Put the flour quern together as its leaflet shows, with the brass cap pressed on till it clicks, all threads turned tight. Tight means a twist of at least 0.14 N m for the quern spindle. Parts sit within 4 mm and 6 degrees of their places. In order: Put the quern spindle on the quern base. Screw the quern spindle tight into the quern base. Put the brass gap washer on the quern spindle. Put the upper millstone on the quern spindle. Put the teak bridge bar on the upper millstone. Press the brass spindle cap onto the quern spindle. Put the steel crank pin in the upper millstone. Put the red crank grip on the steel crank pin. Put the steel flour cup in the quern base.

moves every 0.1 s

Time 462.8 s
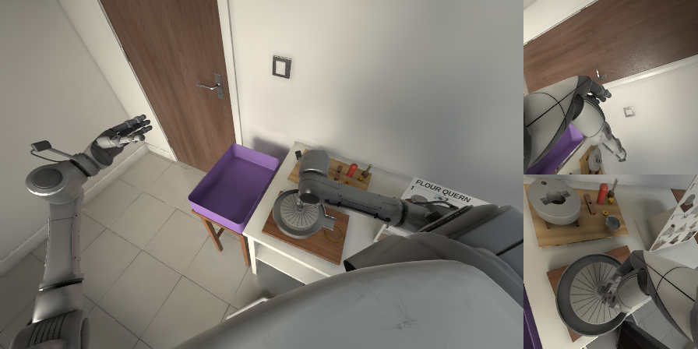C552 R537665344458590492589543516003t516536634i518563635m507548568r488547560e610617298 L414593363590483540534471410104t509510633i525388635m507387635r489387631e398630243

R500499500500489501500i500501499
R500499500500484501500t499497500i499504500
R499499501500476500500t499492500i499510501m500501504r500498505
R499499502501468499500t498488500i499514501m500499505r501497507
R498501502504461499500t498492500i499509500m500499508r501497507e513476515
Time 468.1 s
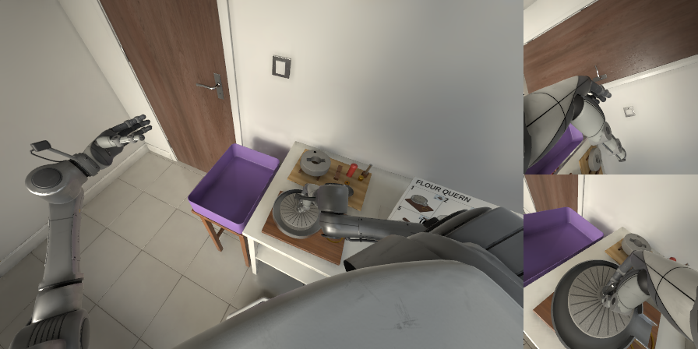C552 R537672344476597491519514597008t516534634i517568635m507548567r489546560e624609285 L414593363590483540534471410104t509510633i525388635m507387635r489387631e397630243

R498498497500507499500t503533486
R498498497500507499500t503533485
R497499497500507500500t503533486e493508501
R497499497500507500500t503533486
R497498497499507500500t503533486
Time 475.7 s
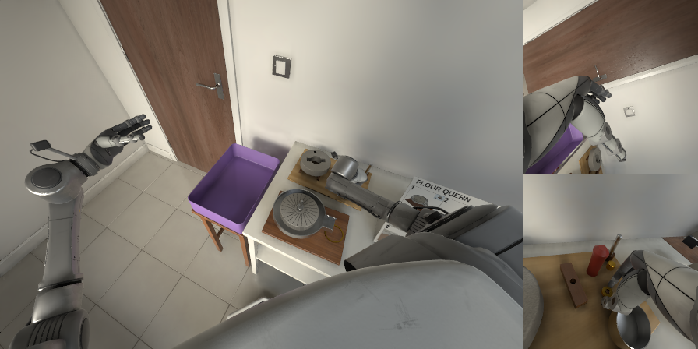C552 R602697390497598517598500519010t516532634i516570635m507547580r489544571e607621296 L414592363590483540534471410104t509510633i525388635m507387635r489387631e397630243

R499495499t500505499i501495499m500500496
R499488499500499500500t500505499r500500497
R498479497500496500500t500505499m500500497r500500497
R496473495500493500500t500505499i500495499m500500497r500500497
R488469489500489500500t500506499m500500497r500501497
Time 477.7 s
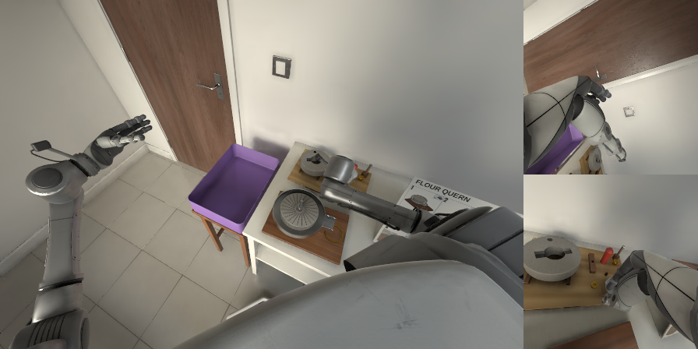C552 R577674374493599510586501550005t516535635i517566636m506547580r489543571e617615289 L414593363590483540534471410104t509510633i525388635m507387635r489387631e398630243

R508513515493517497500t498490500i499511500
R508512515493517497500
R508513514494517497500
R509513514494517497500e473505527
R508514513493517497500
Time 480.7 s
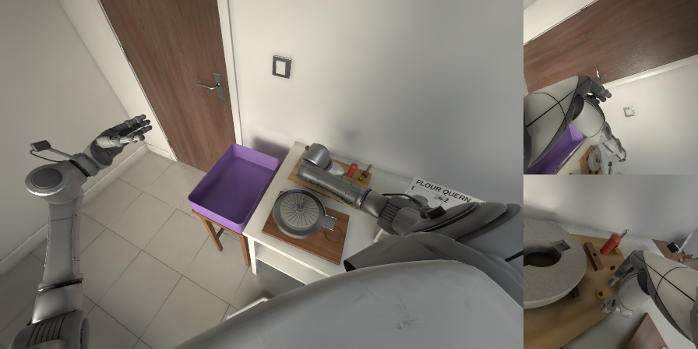C552 R577690386501600495598500522021t514525635i516577636m506547580r489543571e594623306 L414593363590483540534471410104t509510633i525388635m507387635r489387631e398630243

R501485498503484501500e524489492
R501485498503484501500e524488493
R501488498503487501500e518490494
R501493498502493501500
R500497499
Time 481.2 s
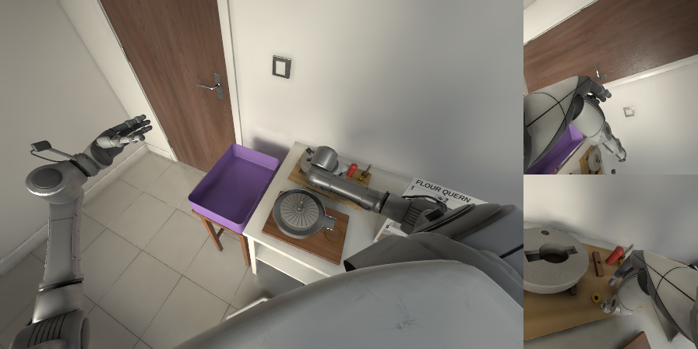C552 R577684386500600500590500544021t514525635i516577636m506547580r489543571e605619302 L414593363590483540534472410104t509510633i525388635m507387635r489387631e398630243

hold
hold
Rt500499500i500501500
Rt499492501i500509502
Rt497480501i500522501
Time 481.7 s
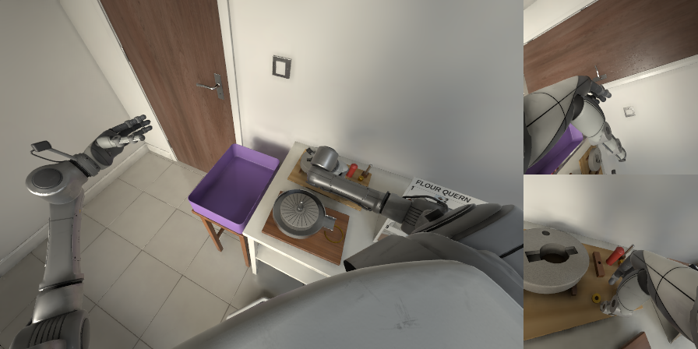C552 R577684386500600500590500544029t514520635i516583637m506547580r489543571e605618302 L414593363590483540534471410104t509510633i525388635m507387635r489387631e398630243

Rt496473500i500528499
Rt496474498i500524497
Rt497483497i500514497
Rt499492498
hold
hold
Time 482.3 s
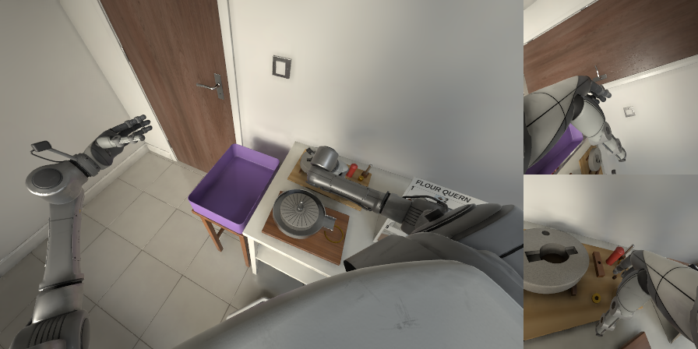C552 R577684386500600500590500544074t509490633i516612634m506547580r489543571e605618302 L414593363590483540534471410104t509510633i525388635m507387635r489387631e398630243

hold
R500500499500493500500t500503501i500492502
R500501499500485500500t501507501i500488502
R501502499500482500500t501510501i500487501
R501501499500482500500t502510500i500489499
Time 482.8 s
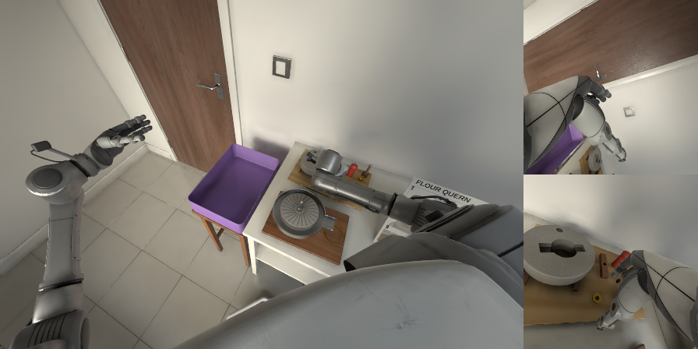C552 R577685386500600500579500561058t510499634i516598636m506547580r489543571e609616301 L414593363590483540534471410104t509510633i525388635m507387635r489387631e398630243

R501501499500482500500t501509500i500490496
R501501499500482500500t502509498i500490493e515487498
R500502499500482500500t502509494i500491490
R501502499501482501500t502510491i500491492
R501502499501482501500t503509490i501491495
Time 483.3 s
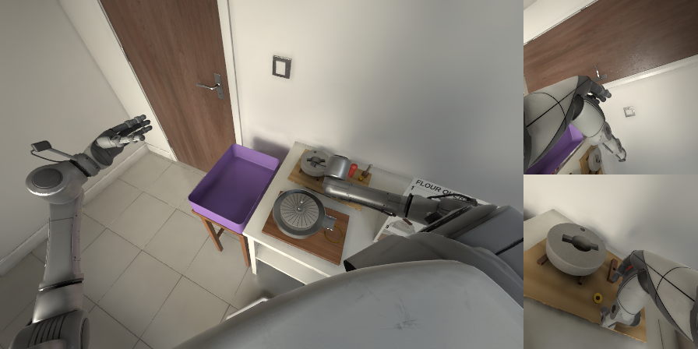C552 R578687386500600500555500583034t513515627i516581624m506547580r489543571e617610298 L414593363590483540534471410104t509510633i525388635m507387635r489387631e398630243

R501501499500482500500t502510494i500496499
R500501499500482500500t502509497i501497500
R500501499500484501500t499499503i500498500m500500499
R500500499501490501500t499495502m501500500e507491502
Rt500498499
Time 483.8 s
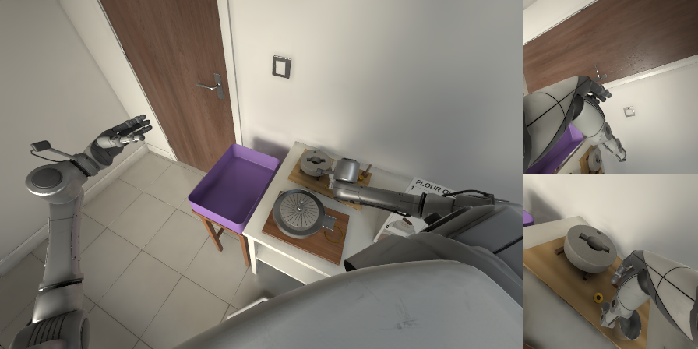C552 R578688386501600500532500595028t514518625i517576624m507547580r489543571e622604298 L414593363590483540534471410104t509510633i525388635m507387635r489387631e398630243

Rt501503497
R499498499500500500500t501504498m499500500
Rt501504499m499500500
R500500499t500502500i500498500
R500508499i500501500
R500515499t500502500i500501500
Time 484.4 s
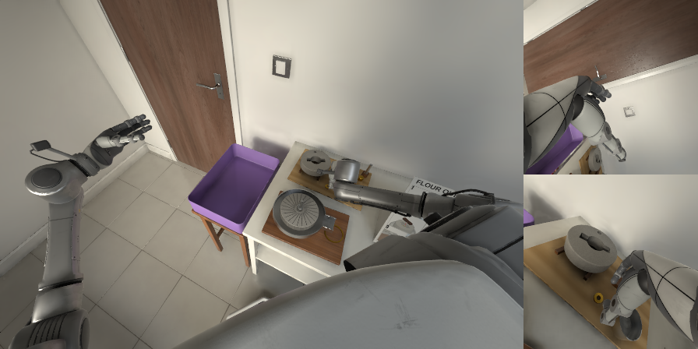C552 R578689386500600500532500595022t515523622i517576624m506547580r489543571e622604298 L414593363590483540534471410104t509510633i525388635m507387635r489387631e397630243

R499517499500500501500
R499515499t500501500
R499513499
R500510499
R500509498
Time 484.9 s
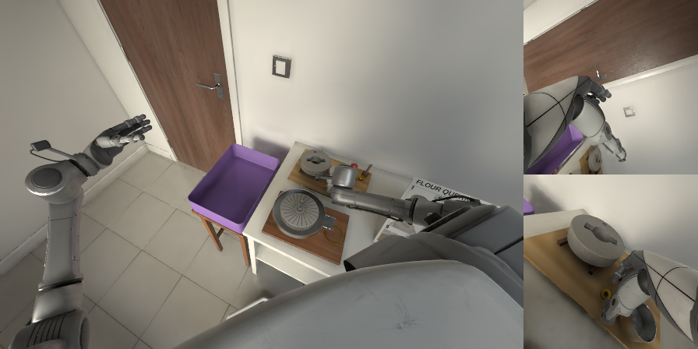C552 R578697386500600500532501595021t515525622i517577624m506547580r489543571e618609297 L414593363590483540534471410104t509510633i525388635m507387635r489387631e397630243

R499509498
hold
R500501499
hold
hold
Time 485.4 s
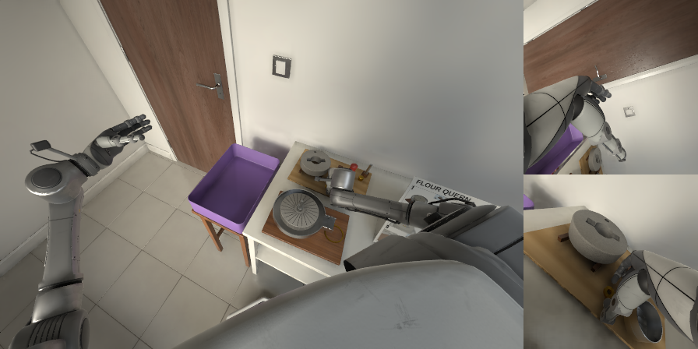C552 R578700386500600500532500595021t515525622i517577624m506547580r489543571e617611297 L414593363590483540534471410104t509510633i525388635m507387635r489387631e397630243

R499500499
R499501499
R500502499
hold
R500500498
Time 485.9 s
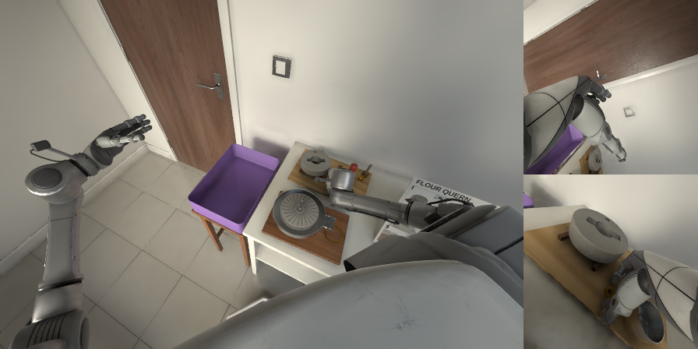C552 R578701386500600500532500595021t515525622i517577623m506547580r489543571e616612297 L414593363590483540534471410104t509510633i525388635m507387635r489387631e398630243

R499500498
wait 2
Rt500503500i500497500
Rt501505500i501495500
hold
Rt501505500i501496501
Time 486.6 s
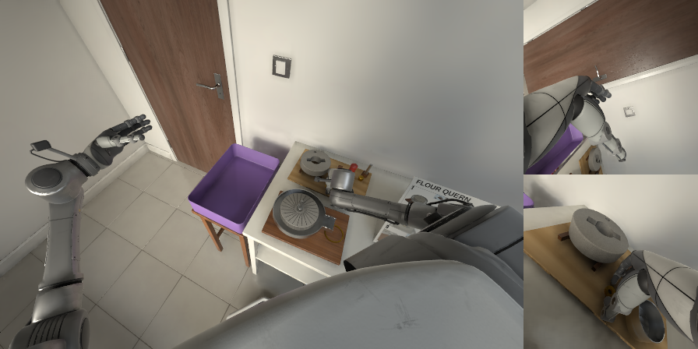C552 R578701386500600500532500595015t516529622i518573623m506547580r489543571e616612296 L414593363590483540534471410104t509510633i525388635m507387635r489387631e398630243

Rt501505500i500496501
Rt501505500i500496500
Rt501505500i500495500
Rt501505500i501495500
Rt500499500
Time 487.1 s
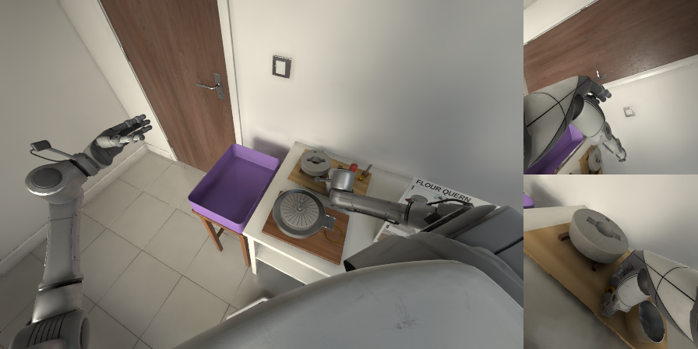C552 R578701386500600500532500595007t517535622i518569624m506547580r489543571e616612297 L414593363590483540534471410104t509510633i525388635m507387635r489387631e398630243

Rt500502499i500498499
Rt500505498i500496498m500500497r500500497
hold
R500499499m500500496r500500497
Rm500500497r500500497
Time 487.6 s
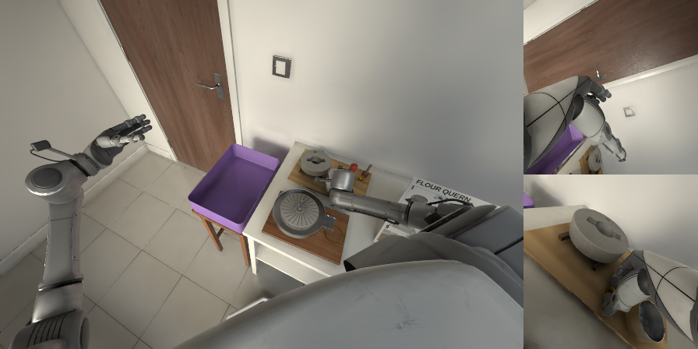C552 R578701386500600500532500595007t517535622i518568623m506547577r489543568e616612297 L414593363590483540534471410104t509510633i525388635m507387635r489387631e398630243

Rm500500497r500500497
Rt501506499m500500497r500501497
hold
Rm500500497r500501497
hold
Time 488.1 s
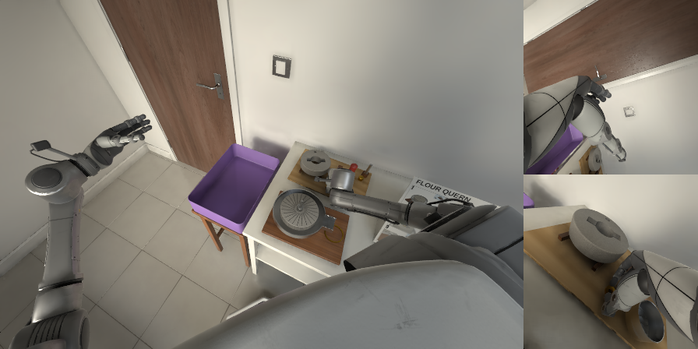C552 R578701386500600500532500595006t517535622i518568623m507547572r489545564e616612297 L414593363590483540534471410104t509510633i525388635m507387635r489387631e398630243

R500497499
R500495499m500501498r500501499
R500492499
R500491499t500504499
R498485498500499500500t500502499i500497499m500500501r500500501
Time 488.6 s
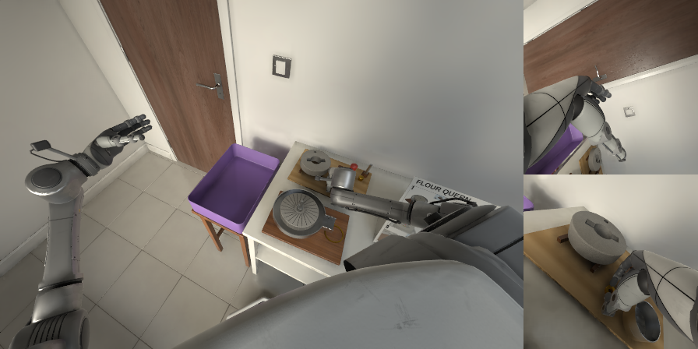C552 R578699386500600500532500595007t517536623i518569624m507548569r489546562e617610296 L414593363590483540534471410104t509510633i525388635m507387635r489387631e397630243

R496475496500498500500m500500503r500499502
R490466489500496500500r500499503
R480463479500495500500t500503499i500498499m500500502e515482498
R472465470500495500500e512486497
R468467467500495500500t500504499i500497499e508491497
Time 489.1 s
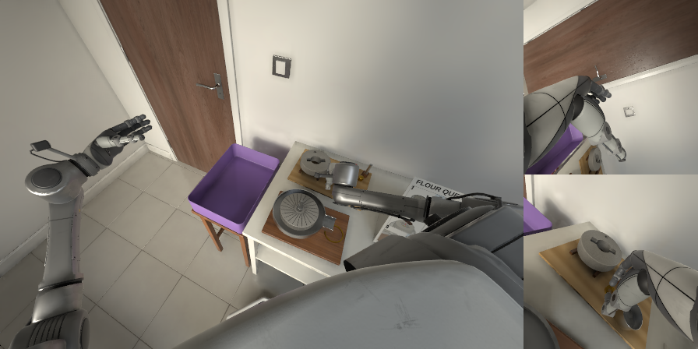C552 R571683379500600501526500597007t517536622i518569623m507548572r489545565e624603295 L414593363590483540534471410104t509510633i525388635m507387635r489387631e397630243

R467470465499495500500i500496499e505494498
R466470465499495500500t500505499i501495499m500500499r500500499e502497499
R466470465499495500500t500505498i501494498r500501498e499500501
R466470465499495500500m500500498e497503502
R466470465499495500500t501506498e495505504
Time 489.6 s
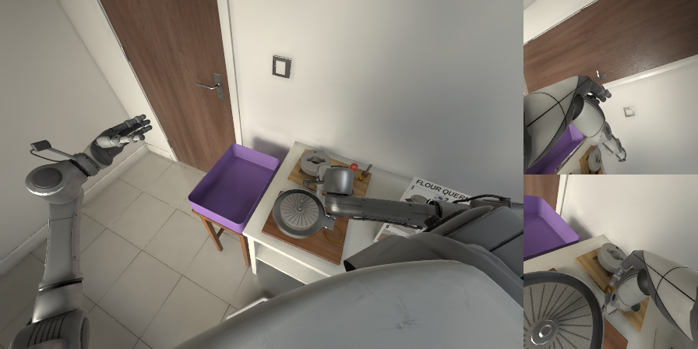C552 R554667361500600500517500598006t517536622i518568624m507548571r489546563e626601293 L414593363590483540534471410104t509510633i525388635m507387635r489387631e398630243

R466470465499495500500t500506499r500500499e492508506
R466474466499495500500e488512506
R467482467500495500500e485516505
R474495474500495500500e486516502
R485509485499496500500
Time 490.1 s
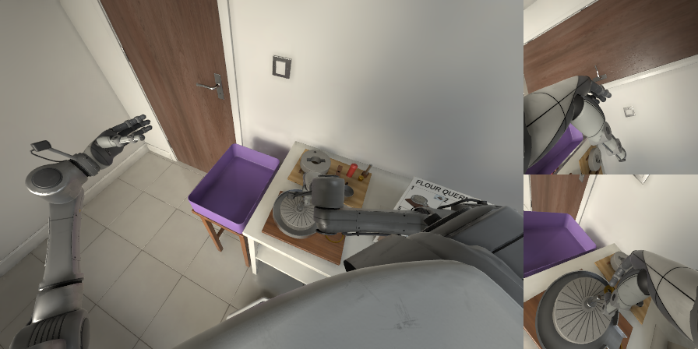C552 R538657345500600501509499600006t517536623i518568624m507547570r489546562e621608294 L414593363590483540534471410104t509510633i525388635m507387635r489387631e398630243

R494513494499497500500
R499508497t500504498i501496498
Rt500503498m500500501r500500501
Rm500500502r500499502
hold
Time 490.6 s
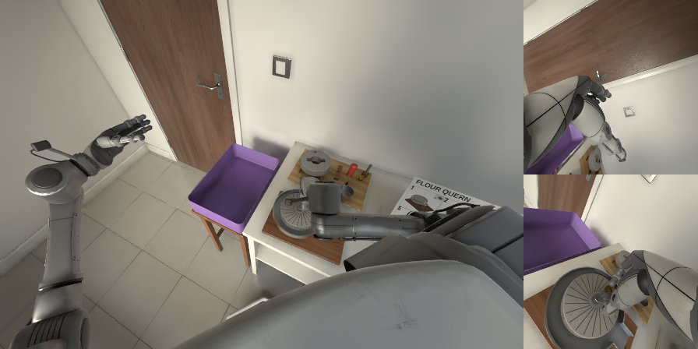C552 R536661344500600500506500600006t517536622i518568624m507547571r489545563e620609293 L414593363590483540534471410104t509510633i525388635m507387635r489387631e398630243

R500500499503500500500t500504499i500497499m500500502r500500502
R500501498508500500500
R500503497508500500500
R500504496
R500505498t500503499
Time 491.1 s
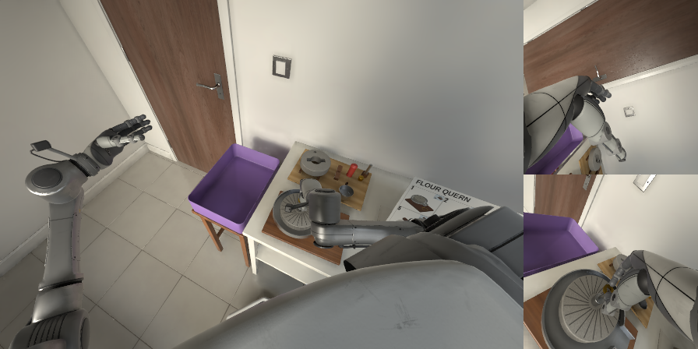C552 R536662344500600508506492599005t517537622i518569624m507547573r489545565e620611290 L414593363590483540534472410104t509510633i525388635m507387635r489387631e398630243

R500507499t500503499i501495498
R500507499500500501500t500503499m500500499r500500499
R501506499501500502500t500502500
R501507499501500503500t500503500
R501507499500500503500t500503500m500500499
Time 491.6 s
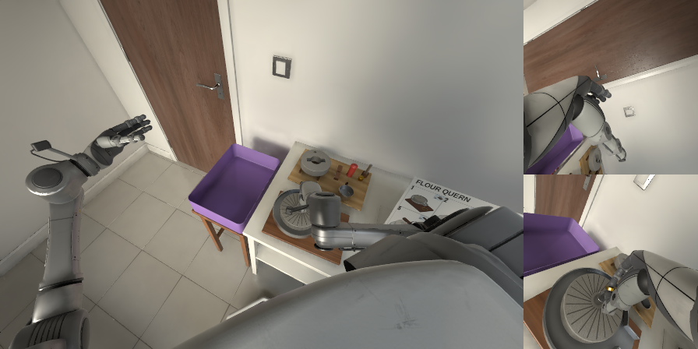C552 R536665344497600509506491599002t518539621i519566623m507547572r489545564e621612288 L414593363590483540534471410104t509510633i525388635m507387635r489387631e398630243

R501505499500500503500t500503499i500496499r500500499
R501505498500500503500m500501498r500500498
R501504498500499503500
Rt500502500i501496499r500501499
Rt500501500
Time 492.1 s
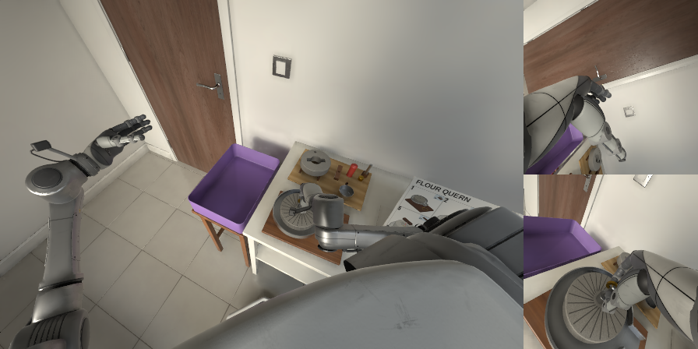C552 R536667344493599509506492599001t518540621i518566623m507548570r489545562e623610286 L414593363590483540534471410104t509510633i525388635m507387635r489387631e398630243

R500499499
hold
Rt500502500m500500499
Rt500502500i500496498
Rt500502500
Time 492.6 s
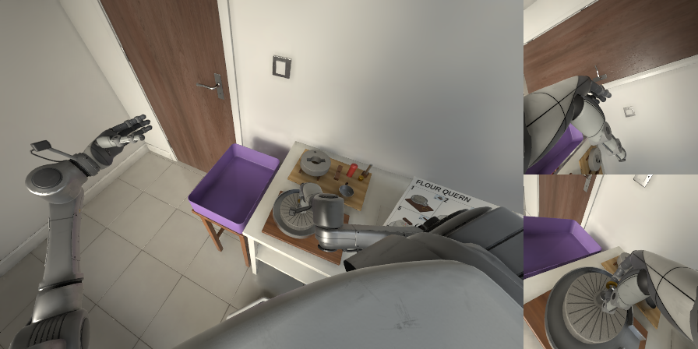C552 R536667344493599509506492599001t518540621i519566623m507548569r489546562e623610286 L414593363590483540534471410104t509510633i525388635m507387635r489387631e398630243

Rt500502500
Ri501496499
hold
hold
Rt500503499
